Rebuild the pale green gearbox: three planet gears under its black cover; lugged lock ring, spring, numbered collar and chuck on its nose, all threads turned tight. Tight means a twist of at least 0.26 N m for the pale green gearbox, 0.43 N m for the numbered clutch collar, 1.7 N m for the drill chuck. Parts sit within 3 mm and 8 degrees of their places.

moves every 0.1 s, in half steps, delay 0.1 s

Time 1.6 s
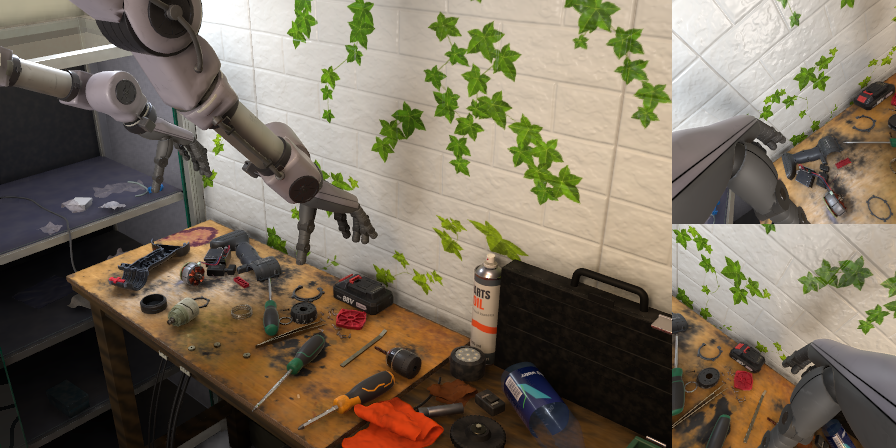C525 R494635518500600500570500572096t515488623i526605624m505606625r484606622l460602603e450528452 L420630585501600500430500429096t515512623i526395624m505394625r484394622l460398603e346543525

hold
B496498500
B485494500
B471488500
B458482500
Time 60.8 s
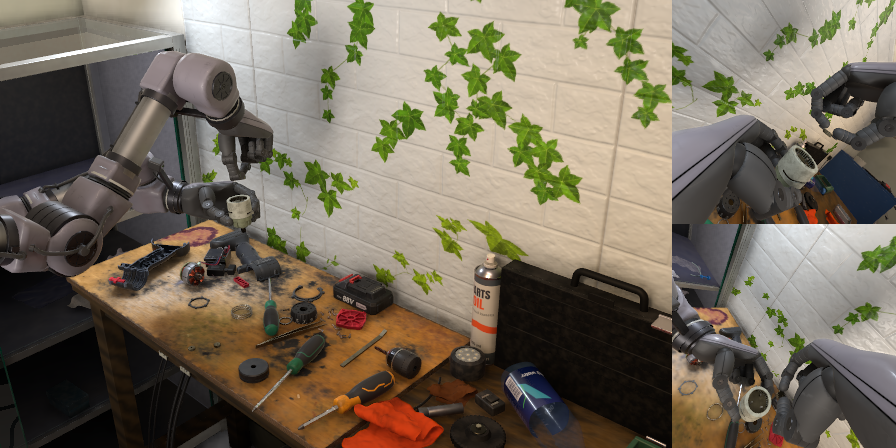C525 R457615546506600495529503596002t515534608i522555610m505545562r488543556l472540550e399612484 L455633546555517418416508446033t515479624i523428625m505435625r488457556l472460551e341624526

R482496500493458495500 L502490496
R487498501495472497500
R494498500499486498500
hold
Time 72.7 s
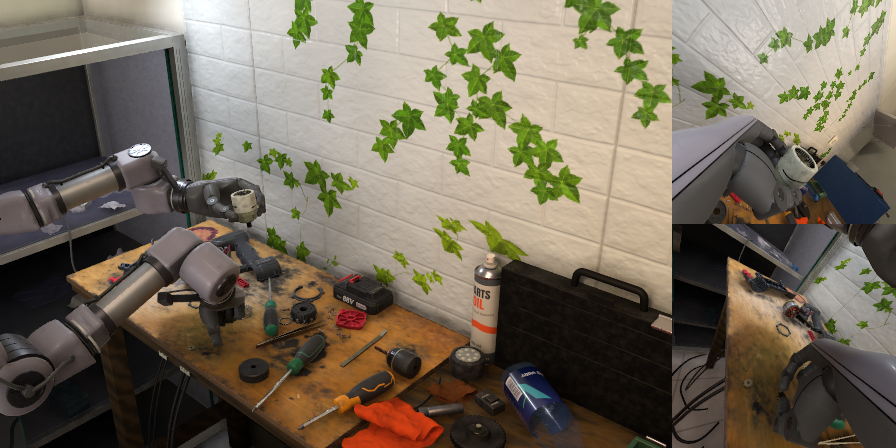C525 R442684526500600500490500600000t515534609i522556610m505544565r488541557l473539553e385650454 L459630545557513419418510444033t516479624i523428625m505435625r488457556l472460551e343621526

R521432490502526499500m500501499r500501499l500501499 L536490495500488503500
R525444483500534497500 L521496497498492501500
R524452482500536497500
R527454485502536499500
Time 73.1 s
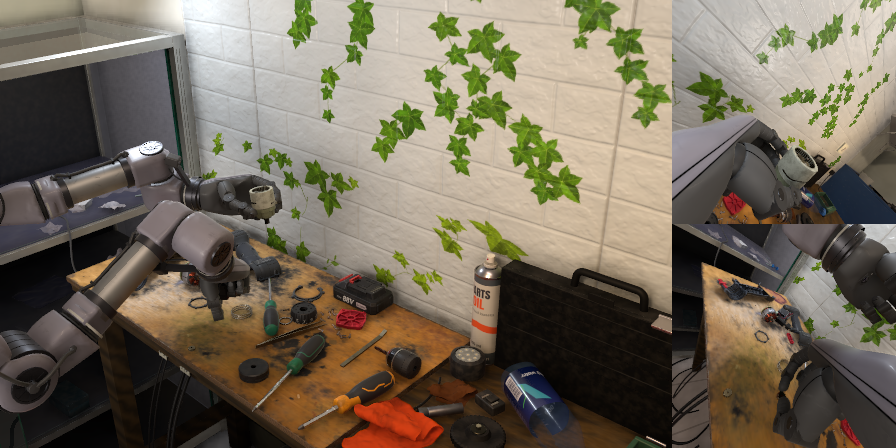C525 R446670524501600500507500600001t515534609i522556610m505544563r488542556l472540552e386649455 L466628544563513423422508438033t516479624i523428625m505435625r488457556l472460551e347616525

R528452486500536497500
R528448489500538497500
R523446493500538497500
R523442496500538497500
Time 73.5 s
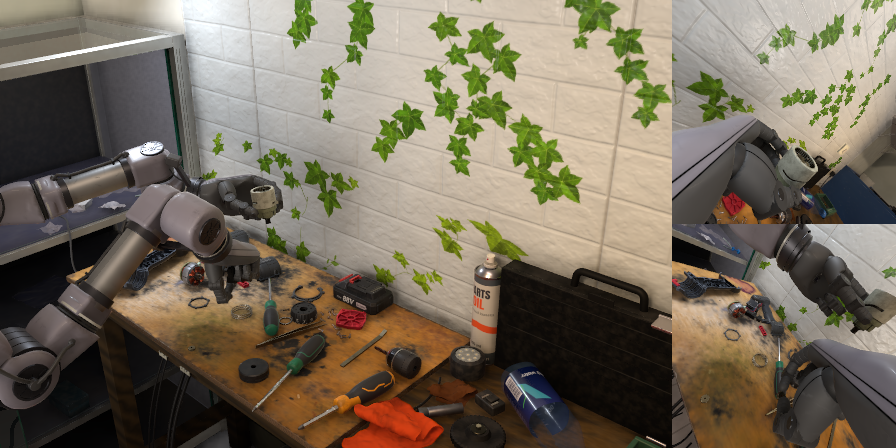C525 R452659521503600501533498594001t515534609i522556610m505545563r488543556l472540551e386648456 L466628544563513423422508437033t516479624i523428625m505435625r488457556l472460551e347616525

R523438499500536497500
R521434503500536497500
R521430506500536497500
R519430510500536497500
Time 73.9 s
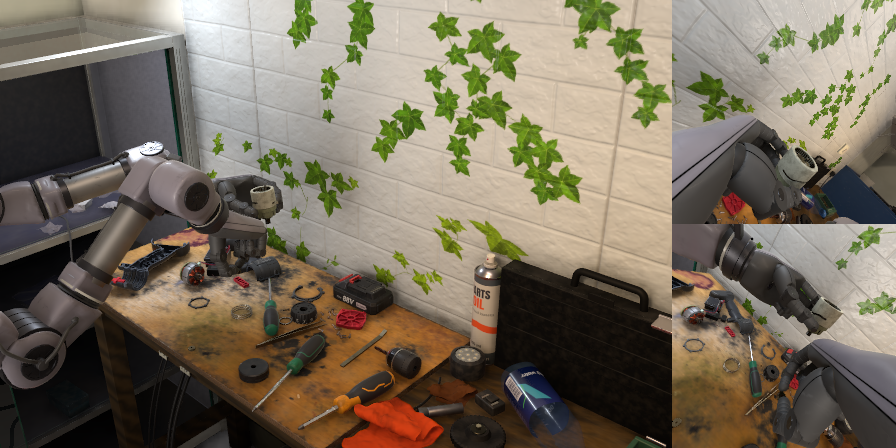C525 R457646520505600500559497581001t515534609i522556610m505545563r488543556l472540551e387644463 L466628544563513423422508437033t516479624i523428625m505435625r488457556l472460551e347616525

R521430511499536496500
R521426511499536496500
R521424511500536497500
R519426513502536496500
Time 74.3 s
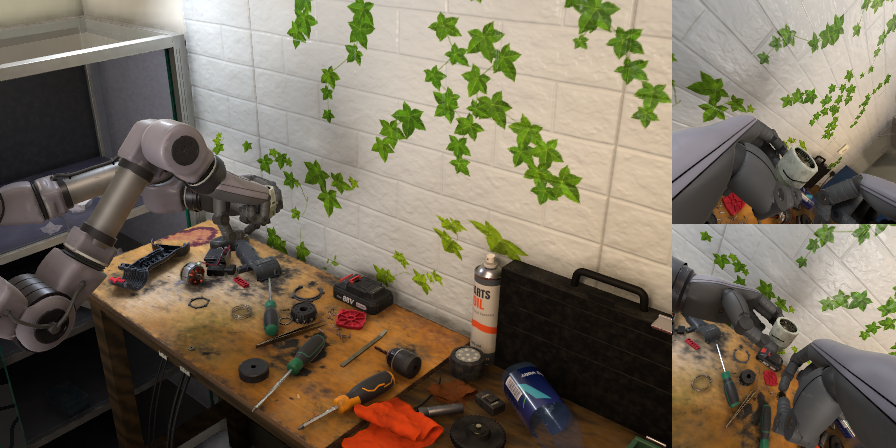C525 R461631522507600499578495562001t515534609i522556610m505545563r488543556l472540551e389635473 L466628544563513423422508437033t516479624i523428625m505435625r488457556l472460551e347616525

R519432513502536496500
R517440517500538497500
R517450522500536497500 Lt505457482
R517462528500536497500
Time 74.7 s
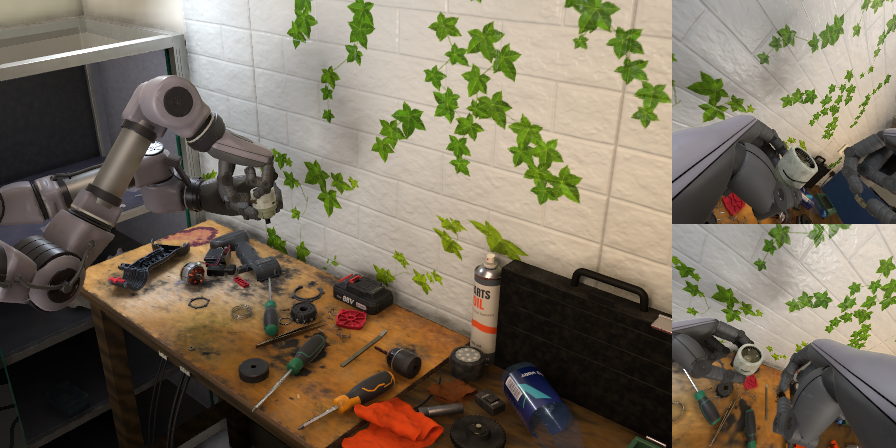C525 R465616525508600498592493538001t515534609i522556610m505545563r488543556l472540551e391624482 L466628544563513423422508437033t516479624i523428625m505435625r488457556l472460551e347616525

R515476532500536497500
R512490538500538497500
R511500540502536496500
R510504542502534496500
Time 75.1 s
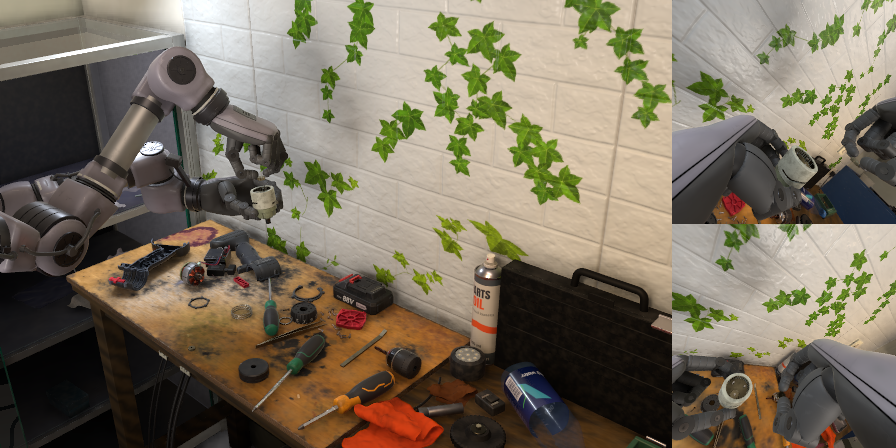C525 R468610532509599495599492511001t515534609i522556610m505545563r488543556l472540551e392613488 L466628544563513423422508437033t515479624i523428625m505435625r488457556l472460551e347616525

R509504537500530497500
R507502529500524497500
R506502522500518497500
R503502513502510499500
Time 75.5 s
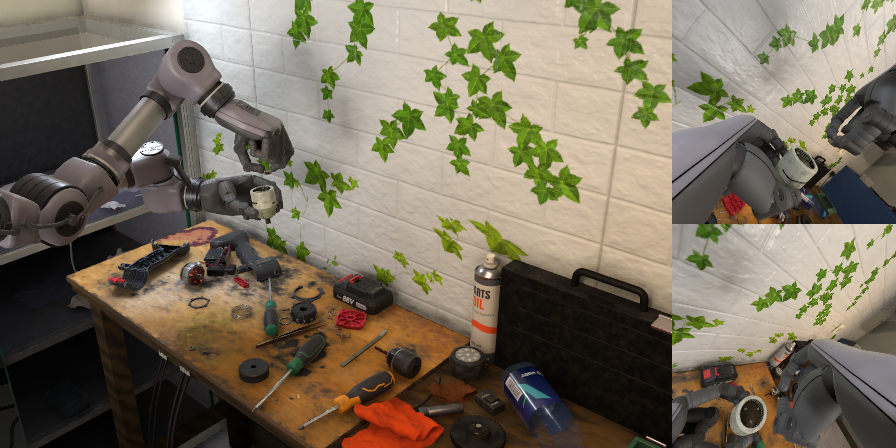C525 R470611540510599493599489489001t515534609i522556610m505545563r488543556l472540551e393603492 L466628544563513423422508437033t515479624i523428625m505435625r488457556l472460551e347616525

hold
hold
hold
R498500501498490501500
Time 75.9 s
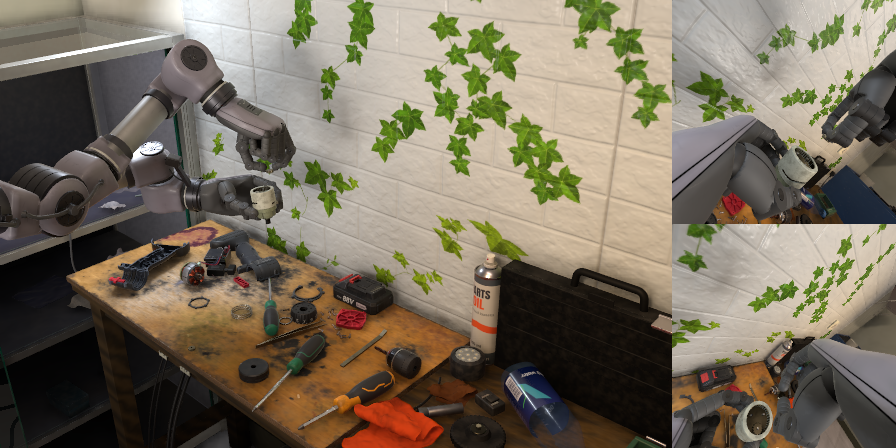C525 R470611541510599493598489485001t515534609i522556610m505545563r488543556l472540551e393601493 L466628544563513423422508438033t515479624i523428625m505435625r488457556l472460551e347616525

R495500504497478500500
R491500505496462501500
R490500506493450504500
R488500508493440504500
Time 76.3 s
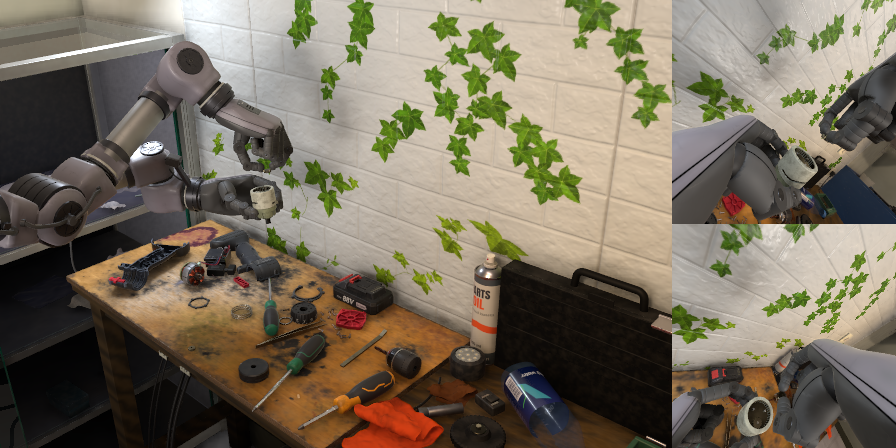C525 R469611542511599493599490506001t515534609i522556610m505545563r488543556l472540551e392604492 L466628544563513423422508438033t515479624i523428625m505435625r488457556l472460551e347616525

R487500509493436504500
R488500508493440504500
R490500506493448504500
R493500504494460502500
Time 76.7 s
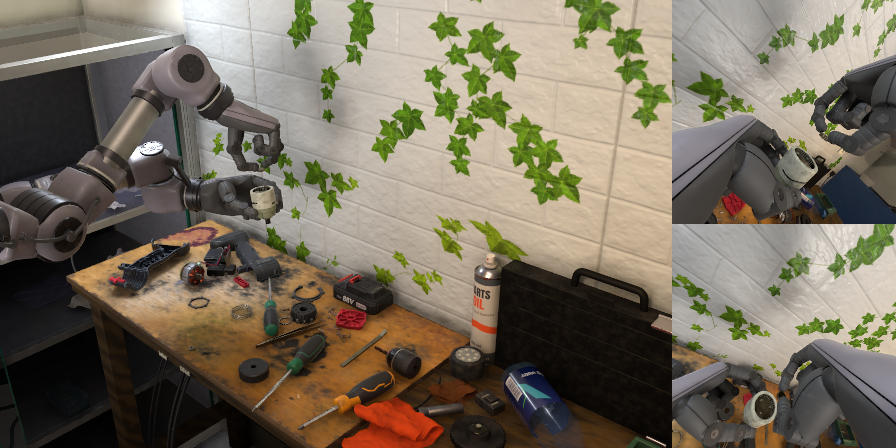C525 R466611544512599492587494549001t515534609i522556610m505545563r488543556l472540551e392610490 L466628544563513423422508438033t515479624i523428625m505435625r488457556l472460551e347616525

R494500502497474500500
R496500501498488501500
R498500501
hold
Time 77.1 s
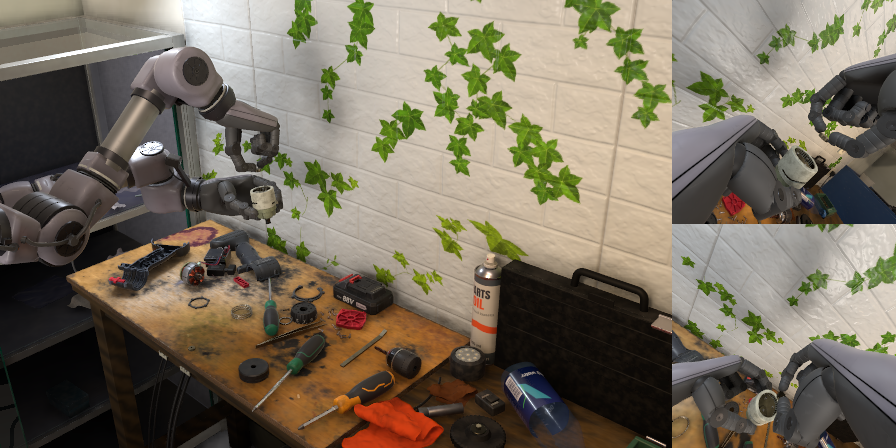C525 R465611544512599492578496563001t515534609i522556610m505545563r488543556l472540551e393611489 L466628544563513423422508438033t515479624i523428625m505435625r488457556l472460551e347616525

hold
hold
hold
R502504499499502496500
R502508499495504491500i499492495
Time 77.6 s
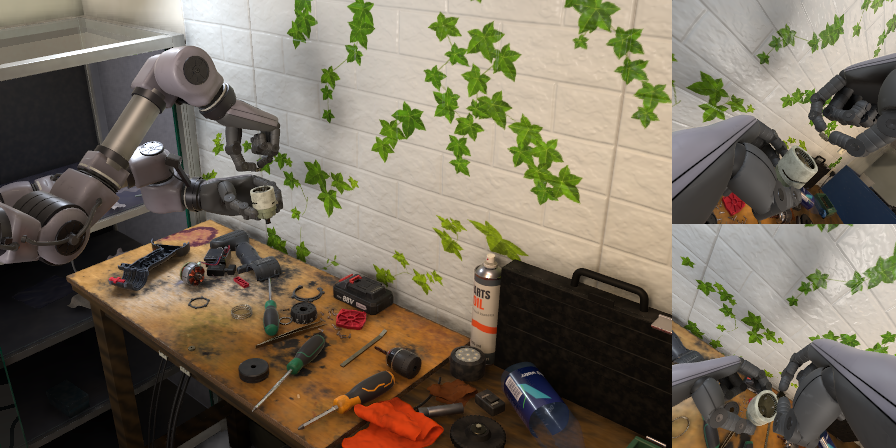C525 R465611544512599492578496563001t515534609i522556610m505545563r488543556l472540551e393610489 L466628544563513423422508438033t515479624i523428625m505435625r488457556l472460551e347616525

R502512499492508485500
R503516497489512481500
R503522497487514479500
R503522497486514478500
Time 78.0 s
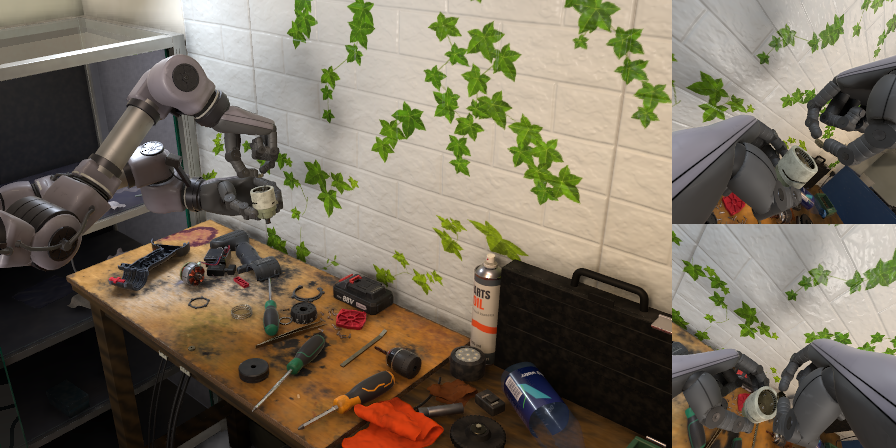C525 R466614543523596484581490558001t515534609i522556610m505545563r488543556l472540551e389613490 L466628544563513423422508438033t515479624i523428625m505435625r488457556l472460551e347616525

R505518496487512479500
R503516497491510484500
R502514499496506490500
R500512500499502496500
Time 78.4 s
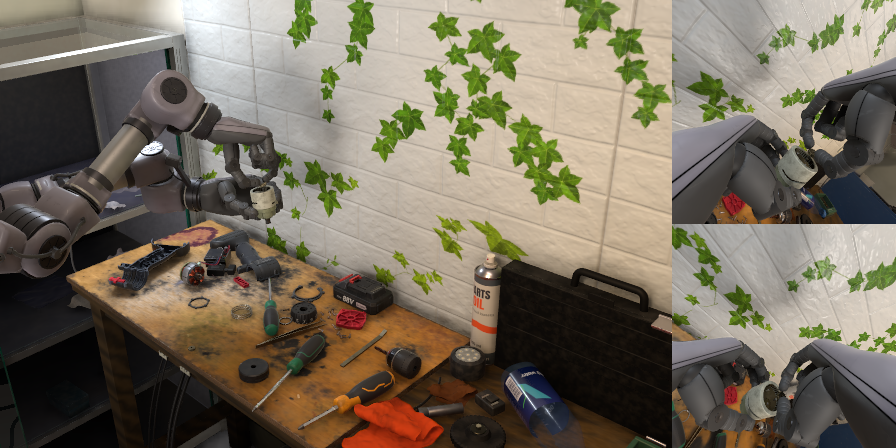C525 R467618542534591474584483551001t515534609i522555610m505545563r488543556l472540551e385616490 L466628544563513423422508438033t515479624i523428625m505435625r488457556l472460551e347616525

R501510502499500498500
R503506500
hold
R503500497
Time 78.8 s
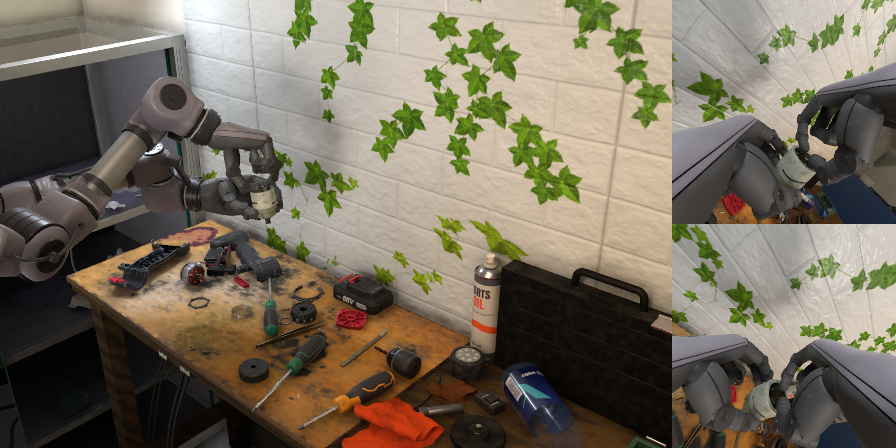C525 R467620542535590474584483551001t515534609i522555610m505545563r488543556l472540551e384617490 L466628544563513423422508438033t515479624i523428625m505435625r488457556l472460551e347616525

R503500497
hold
R503500497
R503502497501498502500
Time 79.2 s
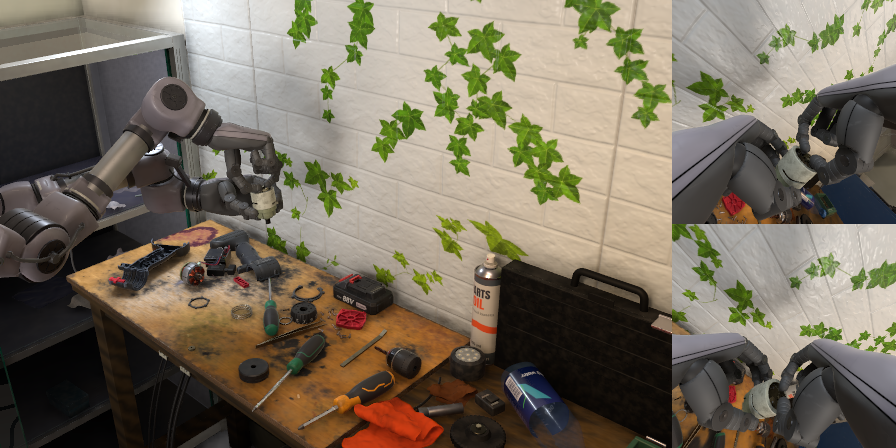C525 R468620542535590474584483551001t515534609i522555610m505545563r488543556l472540551e384618490 L466628544563513423422508438033t515479624i523428625m505435625r488457556l472460551e347616525

R503502497502488511500
R504500499504478520500
R506500498505472524500
R504500499507472523500
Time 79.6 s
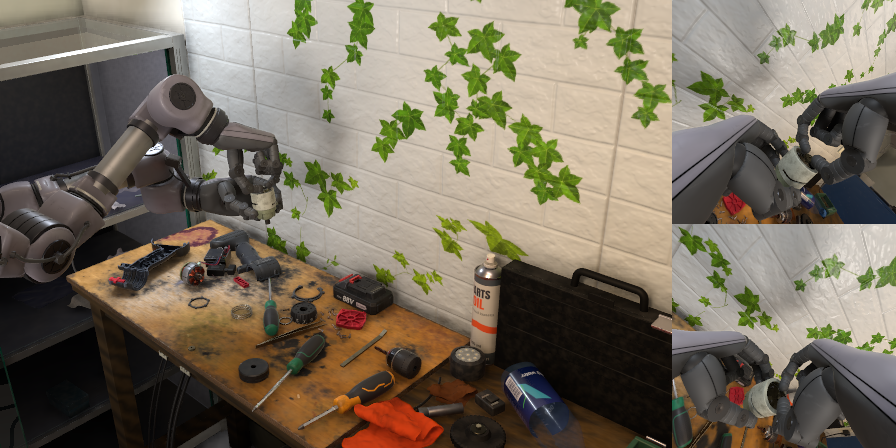C525 R468620542528594479579490560001t515534609i522555610m505545563r488543556l472540551e387617489 L466629544563513423422508438033t515479624i523428625m505435625r488457556l472460551e347616525

R502502499507472523500
R502502499508470522500
R503500500509470519500
R503500500506472516500
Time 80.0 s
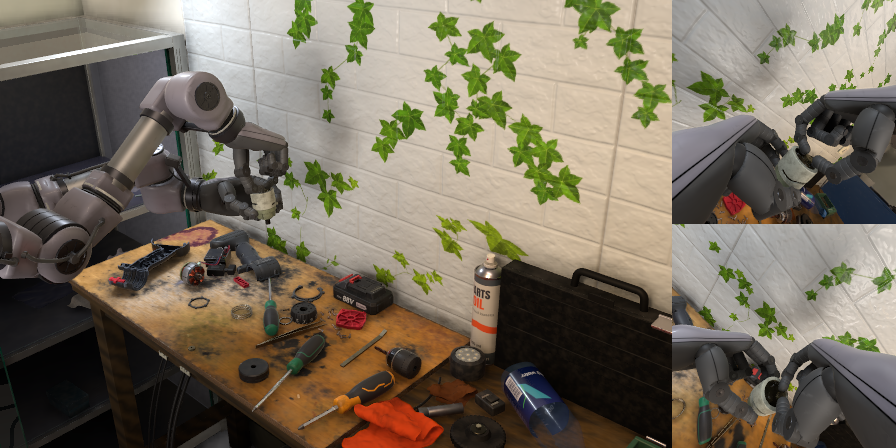C525 R468620542516598489565498576001t516534609i522555610m505545563r488543556l472540551e394616486 L466629544563513423422508437033t515479624i523428625m505435625r488457556l472460551e347616525

R502500499502482509500
hold
hold
Rt501506497i500495497
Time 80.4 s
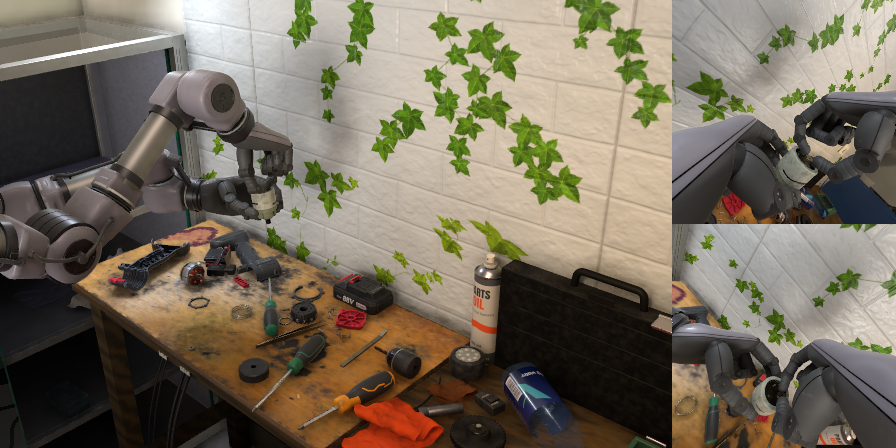C525 R468620542512599492557500582001t516534609i522555610m505545563r488543556l472540551e398615483 L466628544563513423422508437033t514479624i523428625m505435625r488457556l472460551e347616525

Rt500502499i500498499
Rt500499500i500501500
hold
Rt500498500i500501500
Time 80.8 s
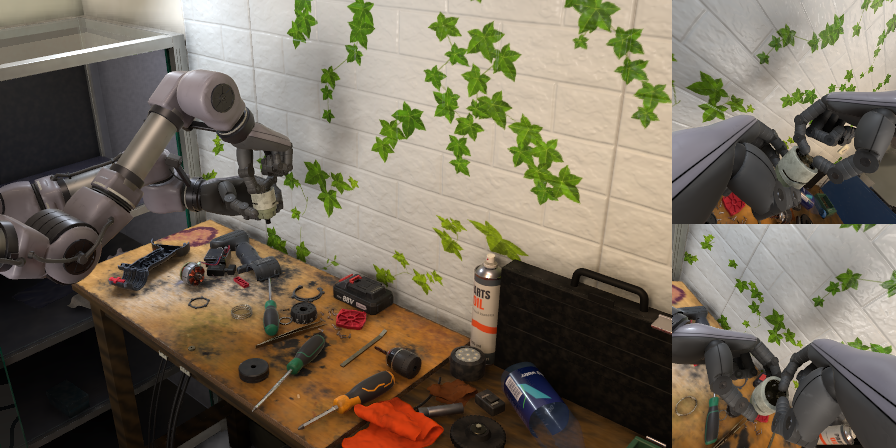C525 R468620542512599492557500582002t516534609i522556610m505545563r488543556l472540551e398615483 L466628544563513423422508438033t515479624i523428625m505435625r488457556l472460551e347616525

Ri500502500
Rt500496500i500504500
Rt500494500i501506500
Rt500493501i501507501
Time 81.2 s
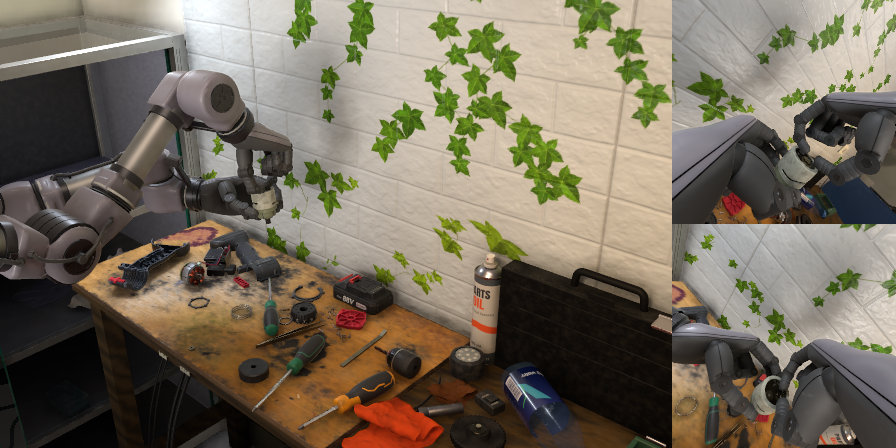C525 R468620542512599492557500582004t516532608i522557609m505545563r488543556l472540551e398615483 L466628544563513423422508437033t515479624i523428625m505435625r488457556l472460551e347616525

hold
R501500502t500495502i501506502
hold
Rt499500500i500503500m500499511r500498510l501498508
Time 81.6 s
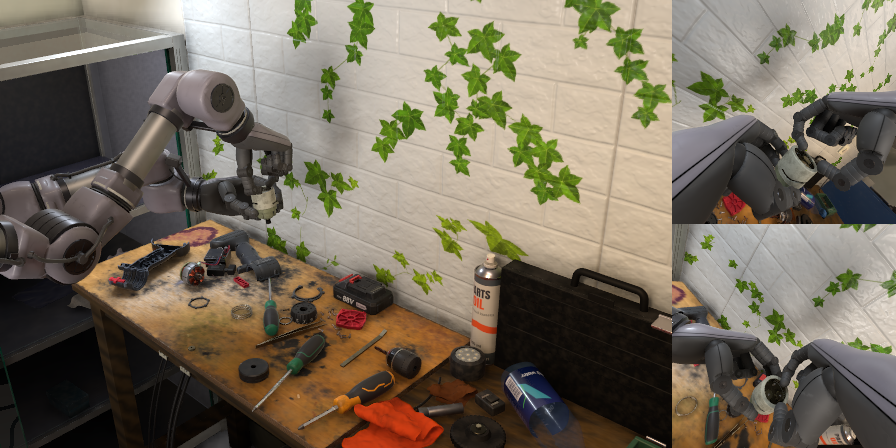C525 R468620542512599492557500582013t516526609i522563610m505545563r488543556l472540551e398615483 L466629544563513423422507437033t515479624i523428625m505435626r488457556l472460551e347616525

Ri500500499
Rt500504499i500496499
R500500500t500506498i499495498m500500499r500500499l500500499
R500494500501504502500t501506498
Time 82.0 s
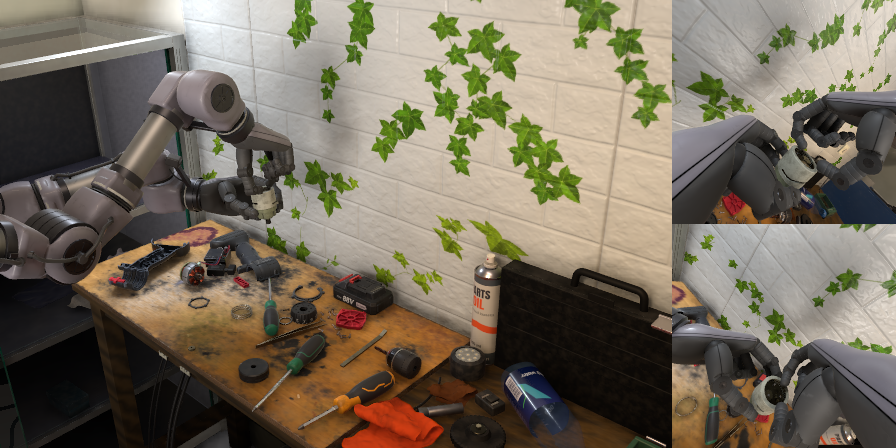C525 R468620542512599492557500582010t516528608i522561609m505543573r489540565l473538559e398615483 L466628544563513423422508437033t515479624i523428625m505435626r488457556l472460551e347616525

R498484501503508500500t500503499i500499499m500500497r500500497
R494478505503516497500t499497502i500505502m500500503r500500503l500500502
R491476508503524497500t499497502 L500500500
R489476509502528499500
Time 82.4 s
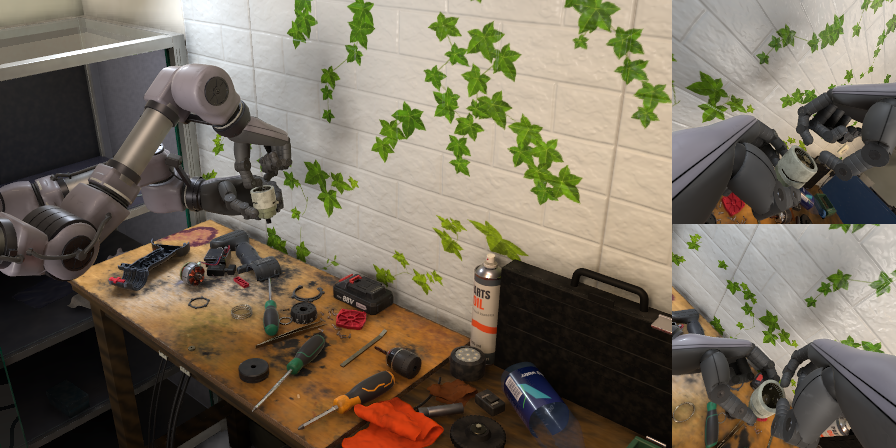C525 R467617543511599493564498577007t516530608i522562609m505543572r489540564l473538558e397614484 L466628544563513423422508438033t515479624i523428625m505435626r488457556l472460551e347616525

R491478508502528499500t500499500r500500501l500500501 Lt507458482i499521494
R494482505503522497500
R495488504502514499500
R497494503
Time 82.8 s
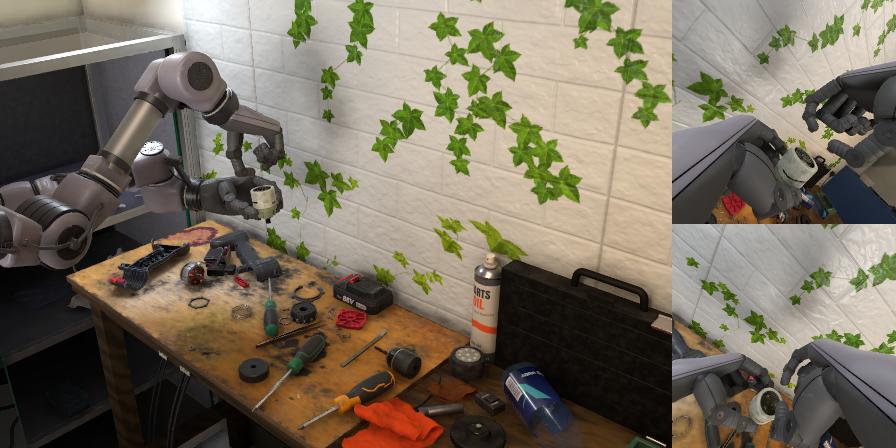C525 R466613544511599493577496564010t515529608i522564610m505543574r489540566l473538560e394612488 L466628544563513423422508438033t516479624i523428625m505435625r488457556l472460551e347616525

R498498501499502498500
hold
R500500500
R499500498
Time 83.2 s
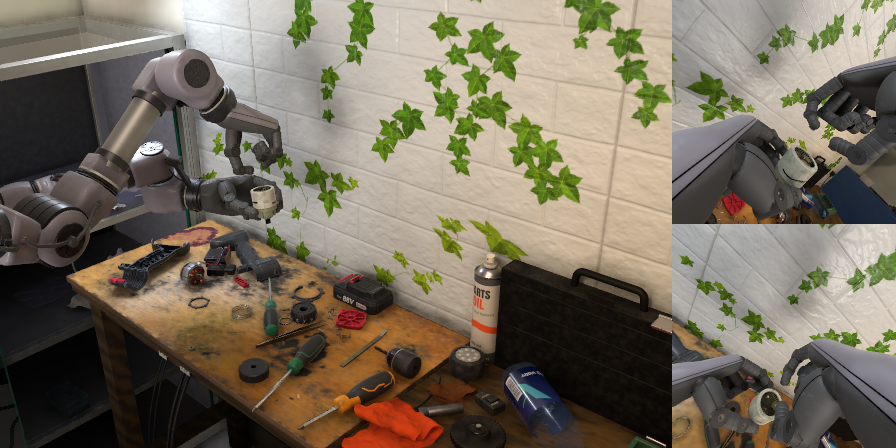C525 R465612544511599492578496562010t515529608i522564610m505543574r489540566l473538560e393611489 L466628544563513423422508438033t516479624i523428625m505435625r488457556l472460551e347616525

R490498485501496502500
R478498472501490502500
R460502455500482503500
R446510441500474506500
